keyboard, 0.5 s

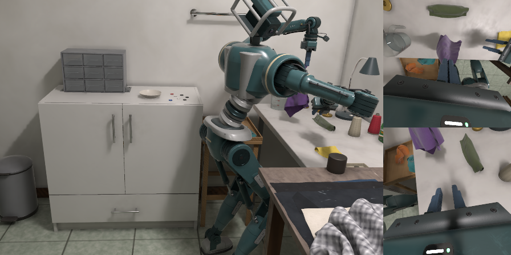R 646 518 1666, 0 69 73, 100 0 0, 25. L 627 310 1869, 0 100 -1, -12 -1 -99, 2. Base. Camera 1416, 1 35 94, 100 -4 0

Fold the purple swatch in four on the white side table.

R> f6 w22 i7 e1 L> f19 e6 x1
